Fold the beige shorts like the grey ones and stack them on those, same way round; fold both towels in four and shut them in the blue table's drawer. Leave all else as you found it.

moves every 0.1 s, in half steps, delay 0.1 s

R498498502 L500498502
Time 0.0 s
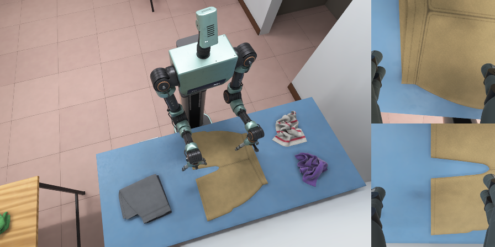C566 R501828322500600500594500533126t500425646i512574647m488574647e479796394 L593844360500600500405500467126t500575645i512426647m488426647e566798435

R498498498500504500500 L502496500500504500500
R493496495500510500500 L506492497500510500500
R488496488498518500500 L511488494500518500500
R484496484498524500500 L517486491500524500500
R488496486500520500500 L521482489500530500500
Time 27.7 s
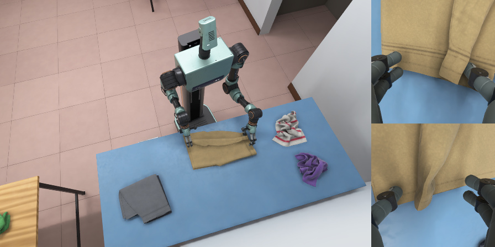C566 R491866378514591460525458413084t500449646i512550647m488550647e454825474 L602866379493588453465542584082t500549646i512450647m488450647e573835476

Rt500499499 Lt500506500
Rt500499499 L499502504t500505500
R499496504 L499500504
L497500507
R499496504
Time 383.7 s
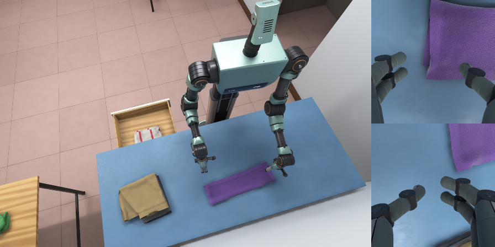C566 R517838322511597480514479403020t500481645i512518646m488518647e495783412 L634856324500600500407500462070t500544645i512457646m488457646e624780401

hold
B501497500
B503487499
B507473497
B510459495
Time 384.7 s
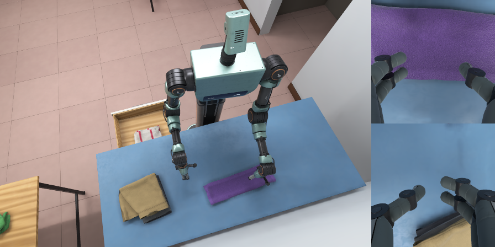C566 R481838309511597480512479403020t500481645i512518646m488518647e461783399 L599856308500600500406500465070t500544645i512457646m488457646e591780386

L503498504500500500500 B512451494
R507496505500500500500 B510460495
B507473497
R507496503 B503487499
hold
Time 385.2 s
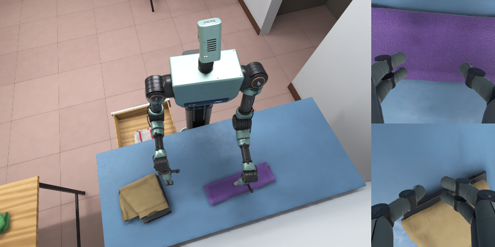C566 R461838303511597480510479403020t500481645i512518646m488518647e444783394 L579856300501600500406501466070t500544645i512457646m488457646e573780378

hold
hold
hold
hold
hold
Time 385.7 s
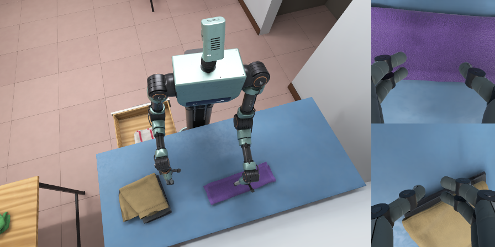C566 R463837304511597480510479403020t500481645i512518646m488518647e444783394 L581856301500600500406500466070t500544645i512457646m488457646e573780378

hold
hold
hold
L503504504
L500510502
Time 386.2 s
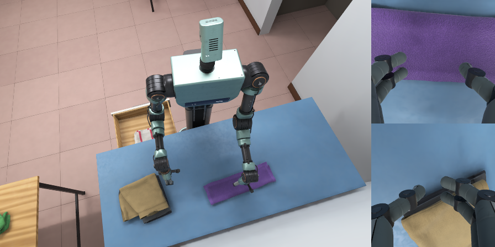C566 R463837303511597480510479403020t500481645i512518646m488518647e444783394 L580856300500600500406500466070t500544645i512457646m488457646e573780378

L500518502
L503522504500502500500
L503526506
L503530506
L501532504
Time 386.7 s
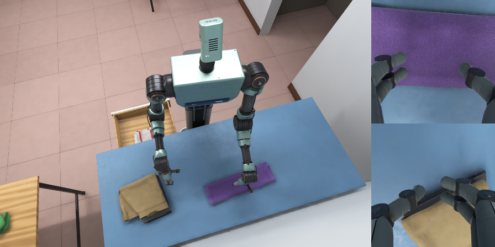C566 R462838303511597480510479403020t500481645i512518646m488518647e444783394 L580863301500600500406500467070t500544645i512457646m488457646e574779376

L501530504
L500528502
L500524502
L500520502
L500514502
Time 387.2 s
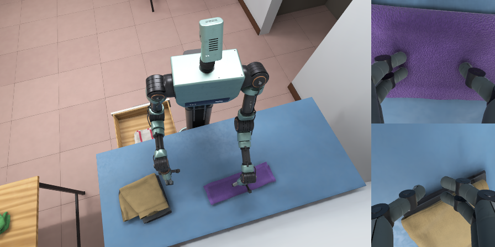C566 R462838303511597480510479403020t500481645i512518646m488518647e444783394 L581870301500600500406500467070t500544645i512457646m488457646e575778374

L500508502
hold
L500504502500502502500i500500501
hold
Lt500501501
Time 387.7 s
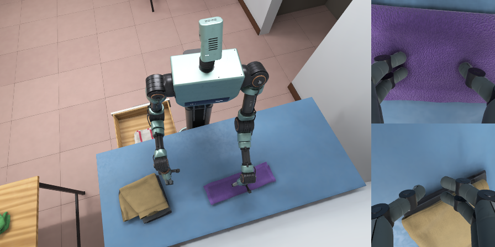C566 R462838303511597480510479403020t500481645i512518646m488518647e444783393 L581870301500600500405500468070t500544645i512457646m488457646e575778372

Lt500496501i500504501m500504501
Lt500495500i500505500m500505500
Lm500505500
Lt500495500i500505500m500505500
Lt500495500i500505500m500505500
Lt500495500i500505500m500505500
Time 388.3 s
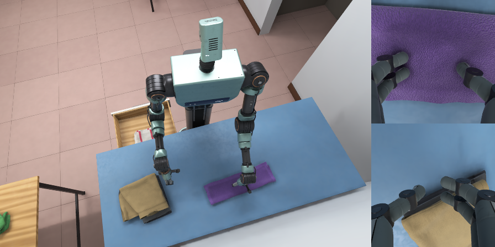C566 R462838303511597480510479403020t500481645i512518646m488518647e444783393 L581870301500600500405500468063t500540645i512460646m488460646e575778372

Lt500495500i500505500m500505500
Lt500495500i500505500m500505500
Lt500495500i500505500m500505500
Lt500495500i500505500m500505500
Lt500495500i500505500m500505500
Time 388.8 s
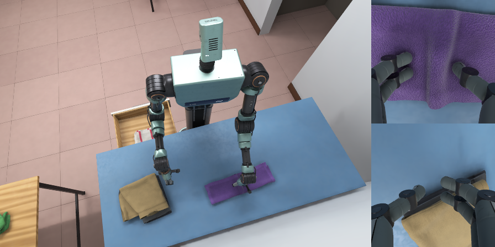C566 R462838303511597480510479403020t500481645i512518646m488518647e444783393 L581870300500600500405500468052t500534646i512465646m488466646e575778372

Lt500495500i500505500m500505500
Lt500495500i500505500
Lt500495500i500505500m500505500
Lt500495500
Lt500495500i500505500m500504500
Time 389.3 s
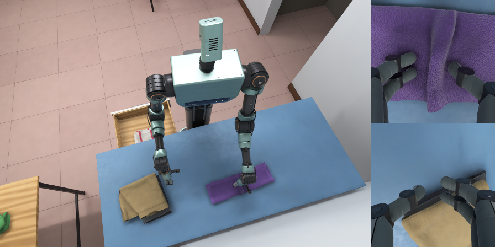C566 R462838303511597480510479403020t500481645i512518646m488518647e444783393 L581870300500600500405500468041t500528646i512470646m488470646e575778372

Lt500495500m500504500
Lt500494499i500505500m500504500
Lm500504500
Lt500495500i500504500m500504500
Lt500496500i500505500m500504500
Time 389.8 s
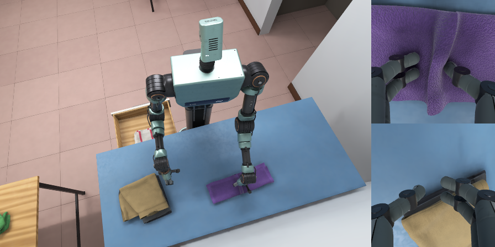C566 R462838303511597480510479403020t500481645i512518646m488518647e444783393 L581870300500600500405500468031t500523645i512475646m488474646e575778372

Lt500495500m500504500
Lt500495500i500505500m500504500
Lt500497500i500505500m500505500
Lt500500499i500505500m500500501
Lt500501500i500505500m500499500
Li500506500
hold
L499506506i500506499
